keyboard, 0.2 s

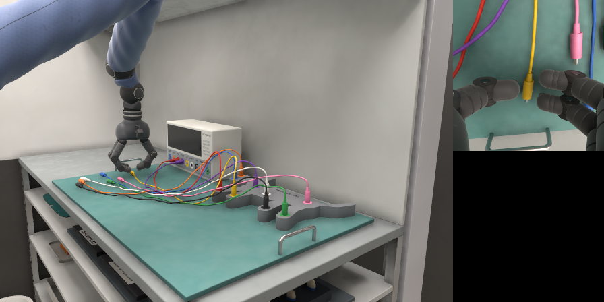R -316 306 1220, -4 100 6, -89 -1 -46, 20, tips 0 -22 158, 15 21 160, -15 21 160. Base. Camera 1230, 0 19 98, 100 0 0

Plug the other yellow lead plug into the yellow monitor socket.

> f10 e2
